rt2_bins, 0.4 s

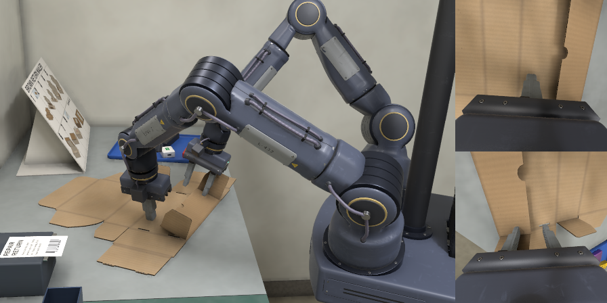R 519 -78 37, 31 1 -95, 95 0 31, 48. L 571 81 17, 1 -26 -96, -100 0 -1, 0. Base. Camera 20 1105 632, 31 -88 -36, -94 -34 4

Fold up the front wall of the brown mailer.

0 120 132 153 127 142 130 139 128 128 128 128 128 128 255 128 128 128
